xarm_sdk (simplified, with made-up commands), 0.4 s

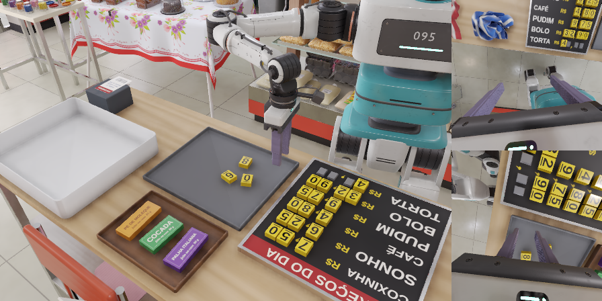R 364 -293 915, 0 1 -100, 99 -14 0, 44. L 266 158 1159, 0 0 -100, 0 -100 0, 128. Base. Camera 1171 -112 1573, -73 -31 -61, -36 93 -5
right.set_servo_cartesian([363.6, -293.1, 915.4, -179.9, -0.4, 82.1])
right.set_gripper_position(294)
left.set_servo_cartesian([266.4, 157.7, 1158.8, 179.8, 0.0, 0.0])
left.set_gripper_position(850)
base.move(0.0, 0.0, 0.0)

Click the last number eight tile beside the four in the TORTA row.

right.set_servo_cartesian([361.8, -382.6, 907.6, -180.0, -0.2, 85.0])
left.set_servo_cartesian([266.3, 157.7, 1158.7, 179.9, 0.0, 0.0])
